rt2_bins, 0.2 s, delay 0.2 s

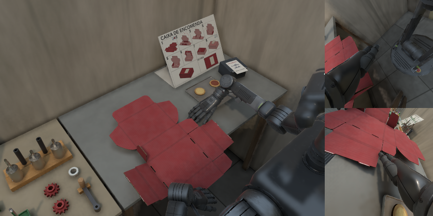R 527 -254 827, 1 6 -100, 14 99 6, 30, tips 56 104 74, 27 144 97, 4 154 102, -17 145 97, -40 123 85. L 220 121 798, 2 18 -98, 10 98 18, 29, tips 55 -104 74, 27 -143 96, 5 -153 102, -18 -145 98, -40 -123 85. Base. Camera -52 499 1838, 55 -44 -71, -62 -78 0

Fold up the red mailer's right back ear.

0 128 128 128 128 128 128 176 128 128 128 128 128 128 128 128 128 128 128 128 128 128 128 128 128 143 128 128 128 178 128 128 128 128 128 128 128 128 128 128 128 128 128 128 128 128 128 128
